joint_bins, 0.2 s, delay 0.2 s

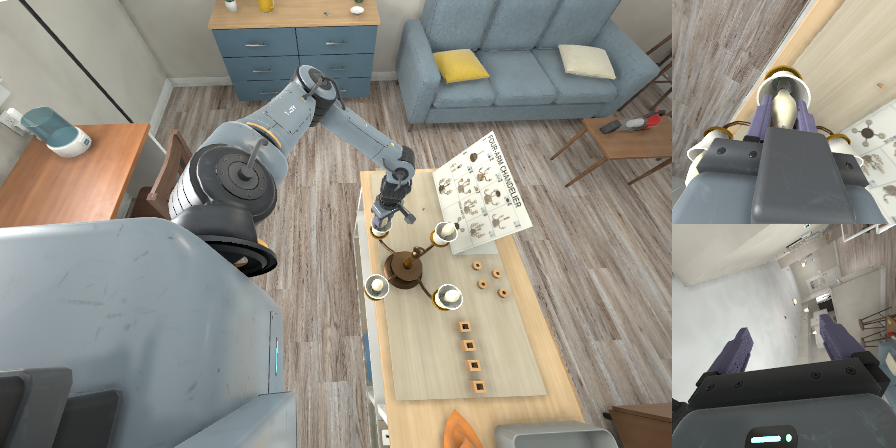R joints -20 139 -18 126 57 -50 26, 579 -395 1560, 98 -5 18, 18 24 -95, 94. L joints 48 70 -83 91 -56 -14 -139, 371 466 992, 1 0 -100, 90 43 0, 34. Torso joints 689. Base. Head 85 63. Camera 165 62 1802, 4 44 -89, 100 -9 0

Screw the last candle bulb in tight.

128 128 128 128 129 128 127 255 142 129 108 130 136 131 88 81 129 128 128 128 128 128
